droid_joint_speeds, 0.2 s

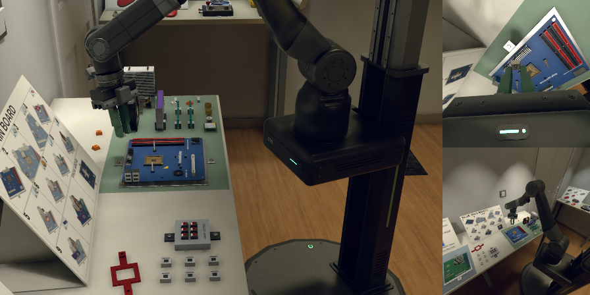R joints 10 47 76 10 64 -133, 569 -114 94, -10 18 -98, -88 -48 0, 14. Torso joints 434. Base. Camera 829 1122 705, -35 -81 -47, -92 39 0

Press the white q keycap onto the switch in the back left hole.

[-0.55, -0.11, 0.22, -0.05, -0.10, -0.11, 0.89, 0.000, 0.000, 0.000, 0.00]
